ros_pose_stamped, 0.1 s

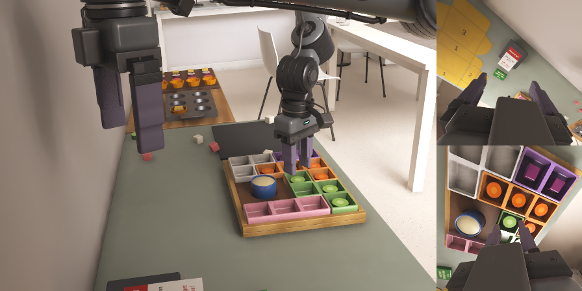R 2 -89 68, 0 1 -100, -96 -29 0, 39. L 394 187 337, 5 4 -100, 22 -98 -3, 94. Base. Camera 462 658 517, -32 -86 -41, -93 37 -7
right_pose: {position: {x: 0.0016, y: -0.0889, z: 0.0677}, orientation: {x: -0.802, y: 0.597, z: 0.005, w: 0.002}}
right_gripper: {position: 0.0390}
left_pose: {position: {x: 0.3937, y: 0.1869, z: 0.3369}, orientation: {x: -0.994, y: -0.108, z: -0.026, w: 0.018}}
left_gripper: {position: 0.0940}
base: {forward: 0.0000, left: 0.0000, turn_left: 0.000}

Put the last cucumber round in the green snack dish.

right_pose: {position: {x: 0.0144, y: -0.1159, z: 0.0909}, orientation: {x: -0.818, y: 0.575, z: 0.000, w: 0.002}}
right_gripper: {position: 0.0440}
left_pose: {position: {x: 0.3937, y: 0.1866, z: 0.3369}, orientation: {x: -0.994, y: -0.108, z: -0.026, w: 0.018}}
base: {forward: -0.0002, left: -0.0001, turn_left: 0.000}
